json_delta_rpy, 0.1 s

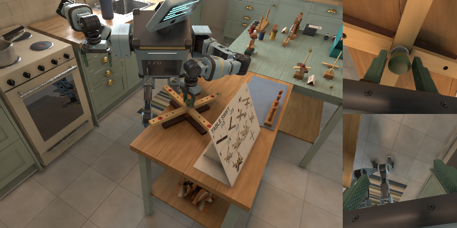R 386 -332 1066, 0 0 -100, 0 -100 0, 110. L 489 136 892, 1 0 -100, 80 60 0, 44. Base. Camera 1442 -34 1661, -74 6 -67, 6 100 3

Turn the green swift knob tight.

{"left": {"rotation": {"roll": 0.0, "pitch": 0.0, "yaw": 11.0}}}
